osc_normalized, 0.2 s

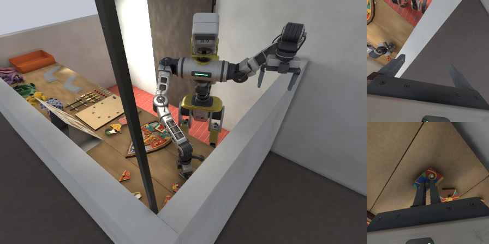R 540 -8 36, 0 0 -100, 89 45 0, 11. L 377 339 539, 0 0 -100, 0 100 0, 110. Base. Camera 1148 121 960, -73 -16 -66, -21 98 -1

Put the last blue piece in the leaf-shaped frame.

[-0.056, -0.111, 0.163, 0.000, 0.000, 0.111, 0.99, 0.000, 0.000, 0.000, 0.000, 0.000, 0.000, -1.00, 0.000, 0.000, 0.000]
